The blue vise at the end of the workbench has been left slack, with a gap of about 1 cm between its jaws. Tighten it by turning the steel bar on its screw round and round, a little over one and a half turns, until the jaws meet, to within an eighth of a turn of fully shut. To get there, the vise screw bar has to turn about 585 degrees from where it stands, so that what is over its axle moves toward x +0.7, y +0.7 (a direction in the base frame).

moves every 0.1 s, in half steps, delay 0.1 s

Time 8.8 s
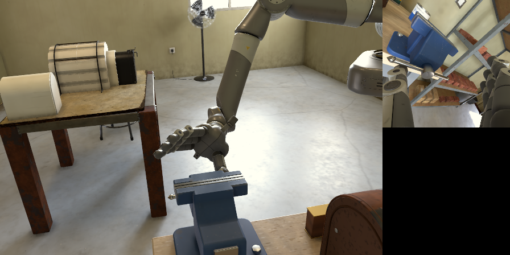C524 R497602415470504405427435520153t500409677i530590678m500590678r470590678e561516512

R483468587t500497498
R485454579
R490454561e515460521
R494468538e510472509
R496486514e505490505
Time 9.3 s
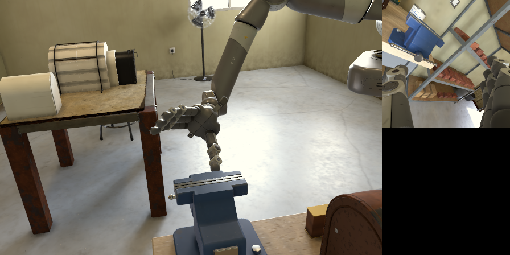C524 R493593436470504405427435520153t500408676i530590678m500590678r470590678e565508522

hold
hold
hold
hold
hold
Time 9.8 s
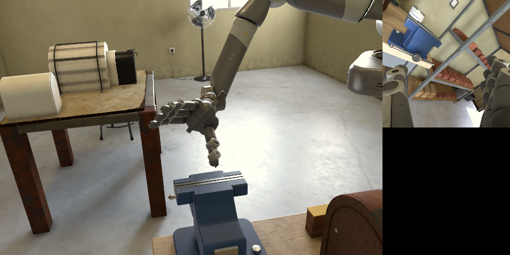C524 R492592437470504405427435520153t500408676i530590678m500590678r470590678e565508522

hold
hold
hold
hold
hold
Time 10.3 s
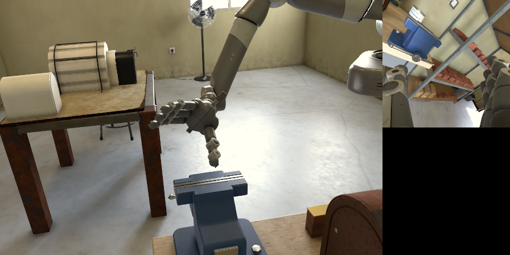C524 R492592437470504405427435520153t500408676i530590678m500590678r470590678e565508522

done
